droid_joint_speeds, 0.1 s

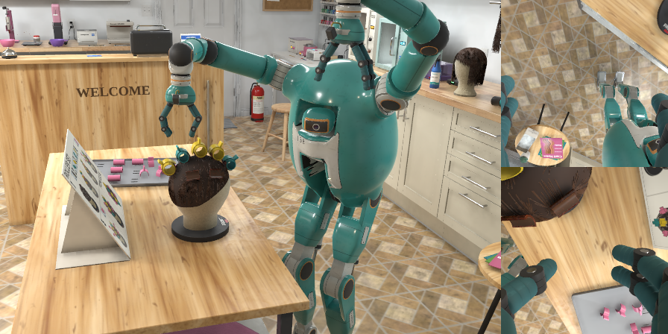R joints 114 52 -86 68 -73 92 -92, 579 -187 279, 3 -1 -100, 67 -74 3, 53, tips 0 -36 145, 12 34 147, -12 34 147. L joints 141 70 -98 66 -59 115 -63, 468 315 496, 0 0 -100, 0 -100 0, 126, tips 0 75 145, 12 -74 147, -12 -74 147. Torso joints 468. Base. Camera 1563 1024 722, -69 -64 -34, -69 73 2

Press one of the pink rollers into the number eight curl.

[-0.26, 0.57, 0.00, 0.41, 0.01, -0.16, 0.34, 0.58, 0.000, 0.000, 0.000, 0.000, 0.000, 0.000, 0.000, 0.000, 0.000, 0.00, 0.00, 0.00, 0.00, 0.00, 0.00, 0.00, 0.00, 0.000, 0.000, 0.000, 0.000, 0.000, 0.000, 0.000, 0.000, 0.000, 0.000, 0.000, 0.000, 0.00]
